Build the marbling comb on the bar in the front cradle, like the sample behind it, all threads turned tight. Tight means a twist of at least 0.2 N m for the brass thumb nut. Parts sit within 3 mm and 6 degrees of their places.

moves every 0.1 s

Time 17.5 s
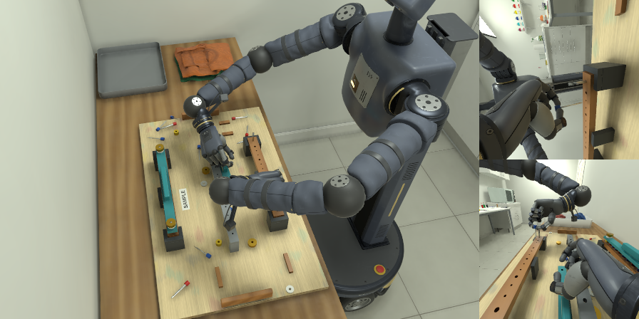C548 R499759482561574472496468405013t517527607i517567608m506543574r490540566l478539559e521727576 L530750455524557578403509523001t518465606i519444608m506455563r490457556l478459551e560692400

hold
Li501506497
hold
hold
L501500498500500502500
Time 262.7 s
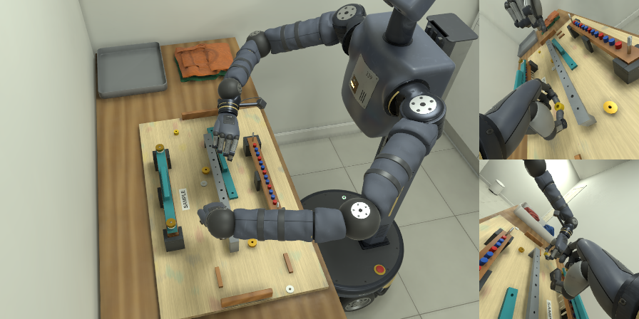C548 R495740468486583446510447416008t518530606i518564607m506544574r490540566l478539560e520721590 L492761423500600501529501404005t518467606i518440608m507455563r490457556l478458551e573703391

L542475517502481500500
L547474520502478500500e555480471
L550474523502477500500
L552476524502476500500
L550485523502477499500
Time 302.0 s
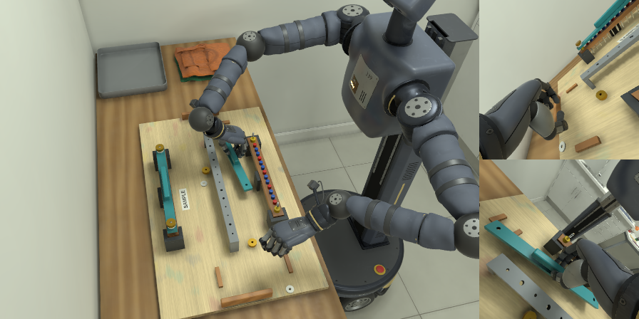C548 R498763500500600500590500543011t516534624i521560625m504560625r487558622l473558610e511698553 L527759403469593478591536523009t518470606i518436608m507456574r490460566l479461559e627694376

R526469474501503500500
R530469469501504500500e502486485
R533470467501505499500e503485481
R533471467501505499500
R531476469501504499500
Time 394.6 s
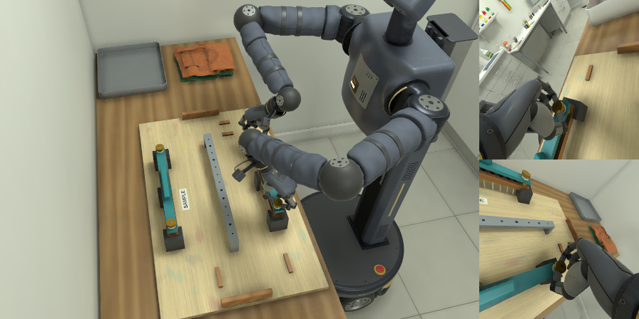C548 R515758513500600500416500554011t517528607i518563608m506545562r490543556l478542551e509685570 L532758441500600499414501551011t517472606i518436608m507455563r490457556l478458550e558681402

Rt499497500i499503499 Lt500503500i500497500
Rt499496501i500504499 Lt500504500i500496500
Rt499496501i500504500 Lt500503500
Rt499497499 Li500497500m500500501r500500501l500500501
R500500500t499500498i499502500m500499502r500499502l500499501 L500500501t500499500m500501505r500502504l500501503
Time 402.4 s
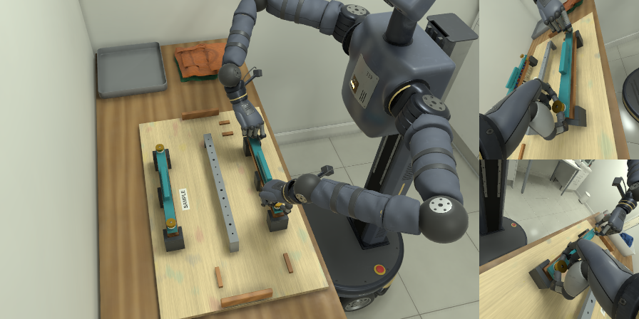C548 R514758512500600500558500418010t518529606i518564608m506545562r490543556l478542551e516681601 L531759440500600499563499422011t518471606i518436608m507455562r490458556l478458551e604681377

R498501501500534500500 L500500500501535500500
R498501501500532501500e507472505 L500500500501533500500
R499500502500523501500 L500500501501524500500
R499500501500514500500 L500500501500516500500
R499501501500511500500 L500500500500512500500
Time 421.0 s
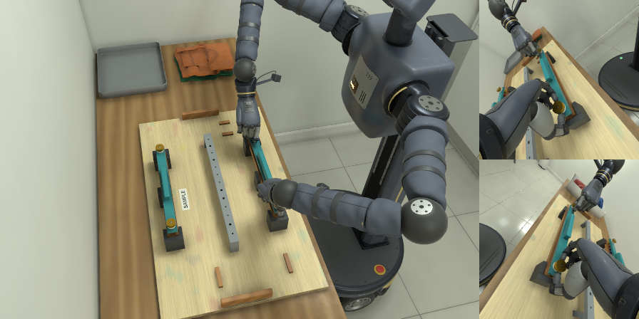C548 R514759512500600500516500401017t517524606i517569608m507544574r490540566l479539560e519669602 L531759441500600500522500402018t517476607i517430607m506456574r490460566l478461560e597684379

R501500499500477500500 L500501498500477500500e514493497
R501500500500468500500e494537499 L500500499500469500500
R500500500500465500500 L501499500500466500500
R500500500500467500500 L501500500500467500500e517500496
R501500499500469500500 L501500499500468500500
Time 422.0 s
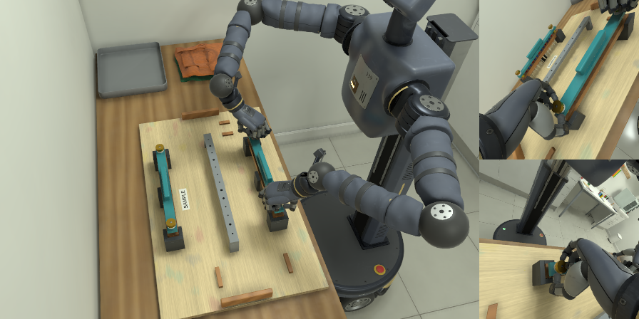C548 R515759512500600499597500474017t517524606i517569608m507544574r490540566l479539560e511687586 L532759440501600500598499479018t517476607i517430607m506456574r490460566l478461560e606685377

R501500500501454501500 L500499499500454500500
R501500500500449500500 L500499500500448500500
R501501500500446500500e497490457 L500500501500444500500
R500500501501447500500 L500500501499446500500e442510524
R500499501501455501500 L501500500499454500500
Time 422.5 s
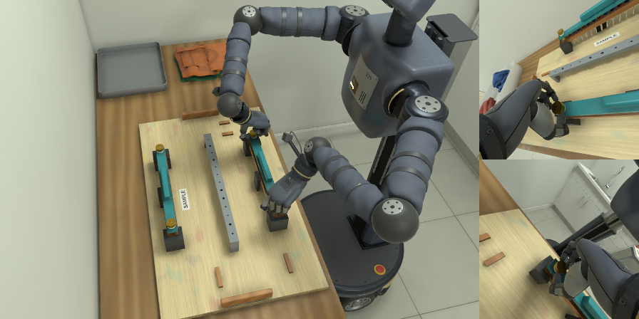C548 R515759512500600499578500562017t517524606i517569608m507544574r490540566l479539560e509684566 L532759440500600501575500566018t517476607i517430607m506456574r490460566l478461560e582690384

R501500501500466500500 L502500501499466500500
R501500501500482500500 L501500501499482499500
hold
L500500500
hold
hold
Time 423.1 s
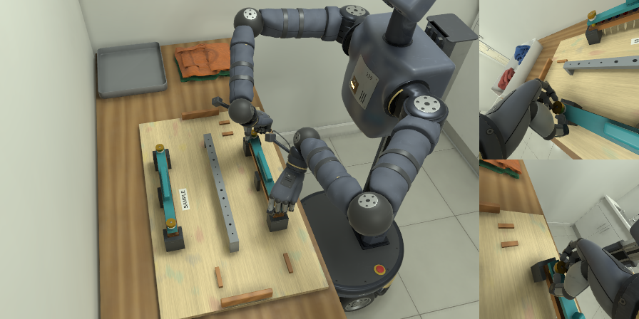C548 R516759512500600500556500583017t517524606i517569608m507544574r490540566l479539560e510683562 L532759440500600500551500586018t517476607i517430607m506456574r490460566l478461560e574693389

hold
Rt500505500i500495500 Lt501495499i501505500
hold
Ri501495500
Rt500498500i501495500 Lt500502500i500505500
Ri501495500
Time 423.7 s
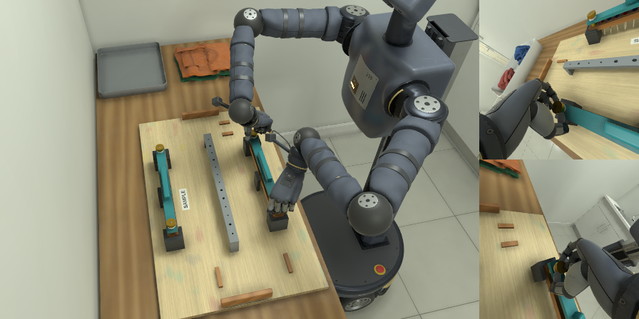C548 R516759512500600500556500583013t517526607i518564608m507544574r490540566l479539560e510683562 L532759440500600499551501586013t517474607i518436608m506456574r490460566l478461560e574693389

Rt500500499i500498499l500500499 Li500502500
Rt500505499i500498498m500500498r500500498l500500498 Lt500498499i500501499r500500499l500500499
Rt501508498i501496497m500500497r500500497l501500497 Lt500495499i501503498m500500497r500500497l501500498
Rt501506498m500500497 Lt500493498i501505497l501500497
Rt501507498i501493498m500500497r500500497l501500497 Lm500500497r500500497
Rm500500497r500500497 Lt501494498i501506498m500500497r500500497l501500497
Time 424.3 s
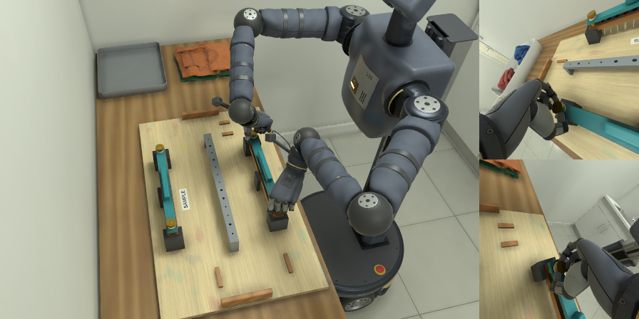C548 R516759512500600500556500583010t518528606i518563608m507544571r490540563l480539557e510683562 L532759440500600500551500586011t517472606i518437607m506456571r490460563l479461557e574693389

Rt500506498i501493497m500500497l500500497 Lm500500497r500500497
R500500501500504500500m500500497r500500497 L500500500500504500500t500495498m500500497r500500497l501499498
R500500500500516500500e500499506 L499500499500516500500m500500497r500500497l500500498e513492491
R500500500500531500500m500500497r500501497l500501498 L499500499500531500500
R500500500500545500500e499506524 L499500499500544500500m500500497r500499497l500500498
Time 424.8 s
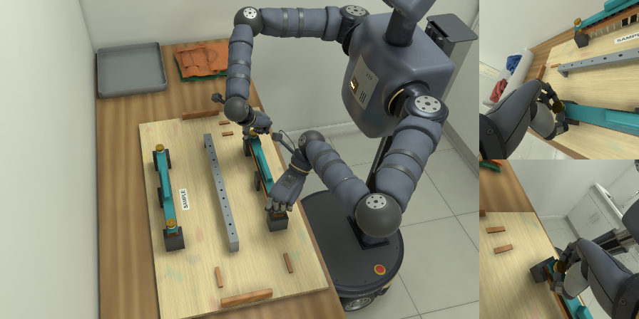C548 R516758512500600500568500573010t517528607i518563608m507544567r491540559l479539554e509683564 L532759440500600500564500577010t518472607i518437608m506456567r490460559l479461554e579691386

R499500500500553500500m500500497 L498500499500553500500
R499500500499555500500m500501498r499501498l500501499 L498500499500556500500m500500497
R499500500499553500500e505500542 L499500500500554500500m500499498r500499499l500499499e535497489
R498500500499547499500e503496524 L499500500501547500500e536489492
R498500500499540499500t501505497m500500499r500501499l500501499 L499500500502541500500
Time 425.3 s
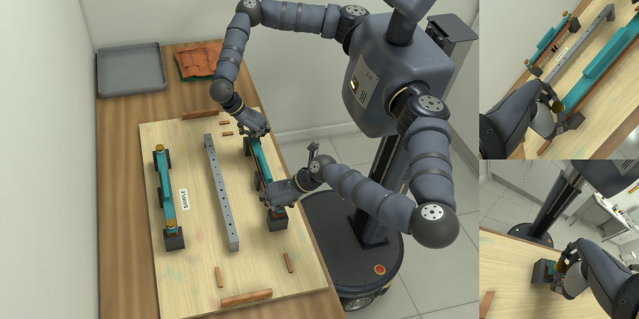C548 R515759512499600500599501488010t517529607i518563608m507545563r490542557l479541552e511685583 L531759440501600498600499494010t518471606i518437608m506456563r490459557l479460552e604685377

R499500500499537500500 L499500500501537500500r499499499l500499499
R500500501499534500500 L499500500500533501500
R499500501499531500500 L499500500501530501500
R499500501500529500500 L500500500500529500500
R499500501500529500500e509489520 L500500500500530500500
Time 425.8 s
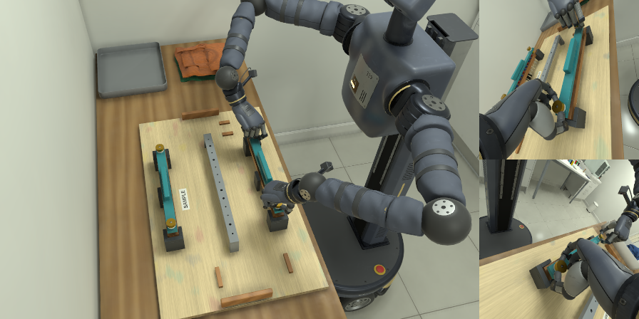C548 R515759512500600500573500431010t517529606i518564608m507545563r490542556l478542551e515684598 L531759440500600500577500436010t518471607i518436608m506455563r490458556l478459551e606681377

R499500501500531500500 L500500501500533500500
R499500501500534501500 L500500501500535500500
R499500501500534501500e508473509 L500500501500535500500
R499500501500526500500 L500500501500527500500
R499500501500517500500 L500500501500518499500
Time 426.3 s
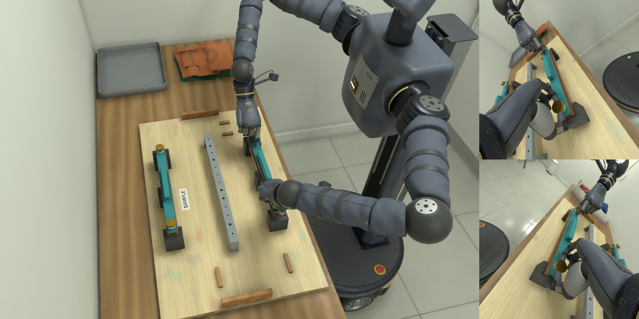C548 R514759512500600500519500402010t517529606i518564608m507545563r490542556l478542551e519673604 L531759440499600500525500403010t518471606i518436608m506455563r490458556l478459551e597683378

R500500501500513500500 L501500500500513499500
R500500501500512500500e501476489 L501500500500512500500
R499500501500511500500 L501500500500512500500
R499500501500511501500e502469481 L500500500500512500500
R500500502500511500500e502474482 L500500500500511500500
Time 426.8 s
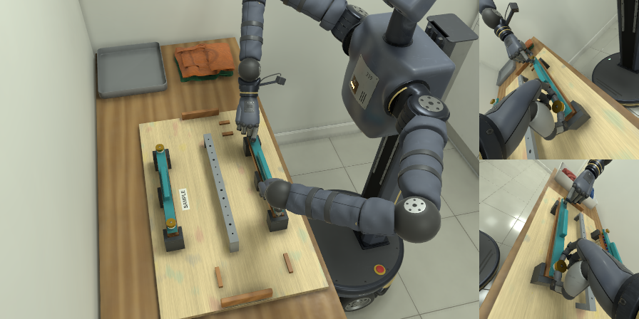C548 R514759512500600499497499400010t518529606i518564608m507545563r490542556l478542551e520660597 L531759441500600500502500400010t518471606i518436608m506455563r490458556l478459551e592684380

R500500502501511500500e502488493 L500500500500511500500
R501500501501511500500e500510510 L500500500499512500500
R501500501500515500500 L500500500499515500500
R500500502500527500500 L501500501499527500500
R498500502500539500500e500551524 L501500501500538500500e468500515
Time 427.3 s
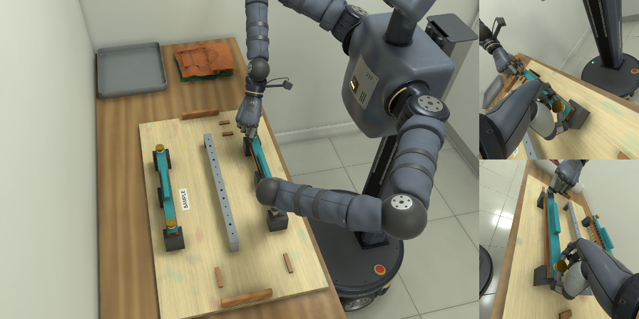C548 R515759512501600500468500405010t517530606i518564608m507545563r490542556l478542551e520669605 L531759441499600500472500404010t518471606i518436608m506455563r490458556l478459551e585685383

R498500502500548500500 L501500501500547499500
R498500502500554501500e487531482 L501500500499553500500e459498525
R499500502500557501500 L501500500499556500500
R500500502500557500500e480520451 L501500500499556500500e468496525
R501500502500557500500e482514444 L502500499499556499500
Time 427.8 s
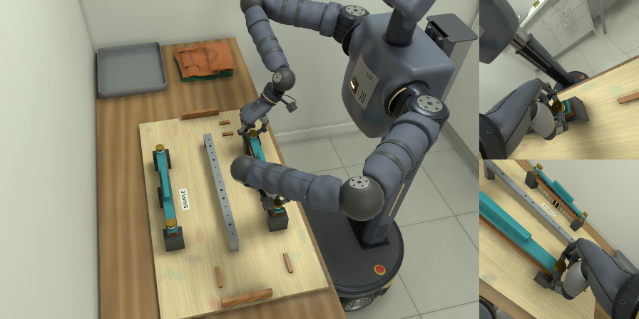C548 R515759513501600499404500473010t518529606i518564608m507545563r490542556l478542551e514686594 L531759441499600500405499469010t518471606i518436608m506455563r490458556l478459551e566684395

R501499502501557500500e486511445 L502499499499556500500
R501499502501551500500e491505452 L501500499500550500500
R501499502501542500500e495491460 L501500499500541500500e490494511
R500499502501528500500e498486474 L501499499499527500500
L501499499500512500500
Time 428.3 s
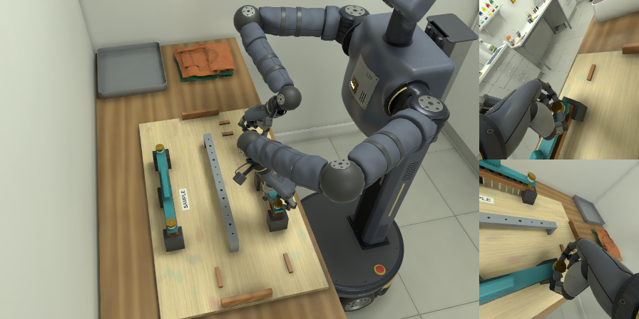C548 R515758513500600499413500549010t519529606i518564608m507545563r490542556l478542551e509686570 L532759441500600500411500545010t517471607i518436608m506455563r490458556l478459551e558681402

R500500502500503500500
L500500499500499500500
hold
R500500500500500500500 L500500500500500500500
hold
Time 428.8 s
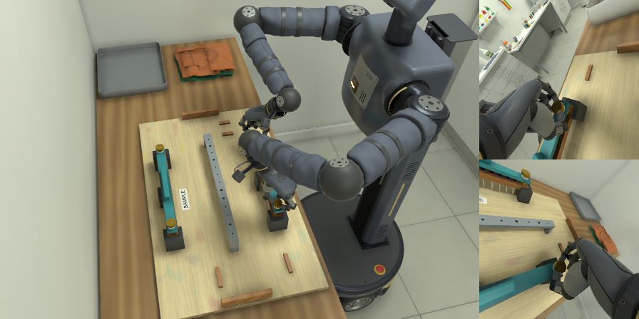C548 R515759513500600500416500555010t518529607i518564608m507545563r490542556l478542551e509686569 L532759441500600499414501551010t517471607i518436608m506455563r490458556l478459551e558681403

hold
hold
hold
R500500500 L500500500500500500500
hold
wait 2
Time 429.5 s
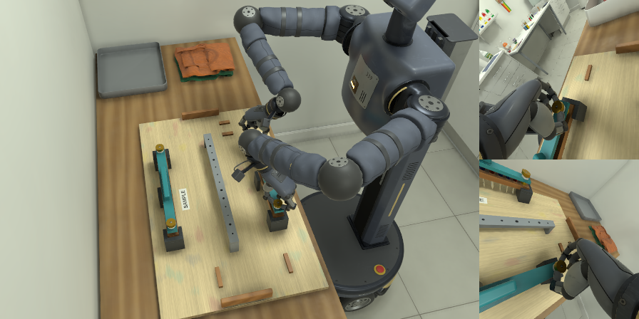C548 R515759513500600500416500555010t518529606i518564608m507545563r490542556l478542551e509686569 L532759441501600499415501552010t517471607i518436608m506455563r490458556l478459551e557681403

Rt499503499i500495498 Lt500497498i501505498
Rt500501500i500499500 Lt500499500i500501500
Rt500499500i500501500 Lt500501500i500499500
Rt500497500i500502500 Lt500503501i500498500
Rt500496501i500503500 Lt500504500i500497499
Rt499495500i499506499m500500501r500500501l500500501 Lt499505500i499495500m500500501r500500501l500500501
Rm500499506r500500503l500499504 Lt499503499m500501505r500500503l500500503
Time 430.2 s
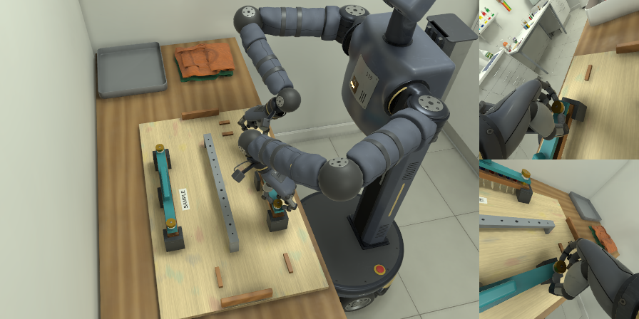C548 R515759513500600500416500555018t518524607i517569608m507545563r490542556l478541551e509686569 L532759441501600499414501552018t517476607i517431608m506455564r490458556l478459551e557681403

Rt499499499i499503499r500499504l500499503 Li499497500m500502507r500501504l500501503
R500499500m500500506r500498507l501498505 L501499500m500501507r500502507l501502505
R500496501m500500506r500500504l500500503 L501496500500499501500m500500506l501501503
R499492502r500500504l500500503 L500492499501498501500r500500504l500500503
R499489502m499500504r500500502l500500502e501489501 L500489500m500500503r500500502l500500502
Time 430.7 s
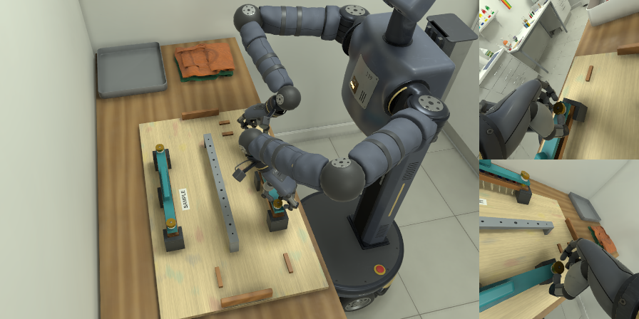C548 R515757513500600499416500555019t517523606i517571607m507544573r490541564l478540557e509685570 L532757440500600500413500550019t516477606i517429608m506457573r490460564l478460557e558680402

R500487501r500499503e501483500 L500487500500499500500r500500502
R501487500m500500501e501482499 L500487500m500500501l501500501
R500488500l501500501e501485500 L500489500l501500501
R500492500e501490499 L500492500
R500496500 L501495500
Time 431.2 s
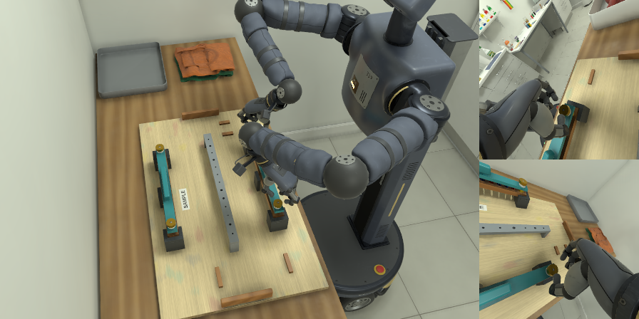C548 R515751513500600499416500555019t517523606i517571607m506544574r490540566l479540559e510677570 L532751441500600500413500550019t516477606i517429608m506457574r490460566l479460559e559677401

R500498500l500499501 Ll500501501
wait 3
Lt501501502i500498503m500500501
Lt501507510i500490512m499498515
Lt503520517i502477517m498482538
Lt499529515i506470512m500451547
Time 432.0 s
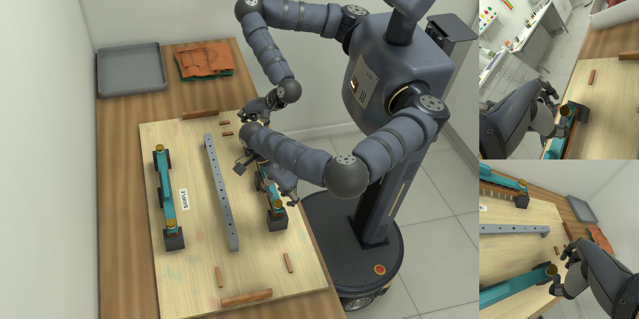C548 R515751513500600499416500555019t517523606i517571607m506544574r490540566l478539560e510677570 L532751441500600500413500550026t517481613i516422617m506457583r490460566l478461560e560677401

Lt499526507i507477504m501442534
Lt497516500m502459513
Lt498507498m501478501
hold
hold
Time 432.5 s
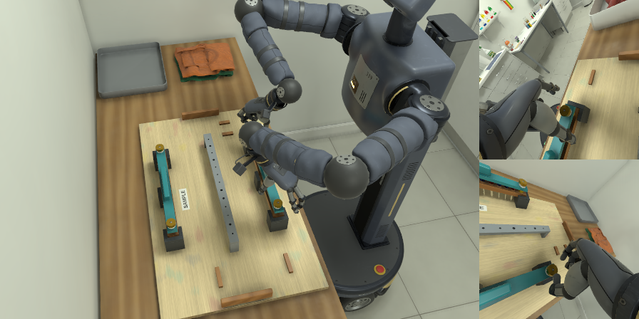C548 R515751513500600499416500555019t517523606i517571607m506544574r490540566l478539560e510677570 L532751441500600500413500550096t515511623i523395625m506397626r490460566l478461560e560677401

R500499500i500500501
Rt500498504i500503506m500500504
Rt501489513i501514515m499504522
Rt502476517i504527516m498526543
Rt498469512i506529510m498552545
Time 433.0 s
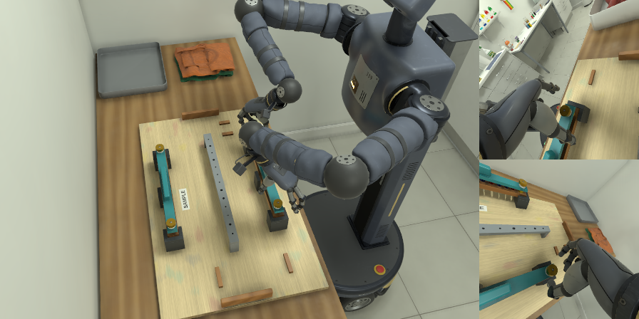C548 R515750513500600499416500555052t518507622i519593625m504555608r490540566l478539560e510677570 L532751441500600500413500550096t515512623i523396625m506394625r490460566l478461560e560677401

Rt499476505i505517503m500553528
Rt498488499i504505500m502538508
Rt499495499i502502500m502518500
hold
hold
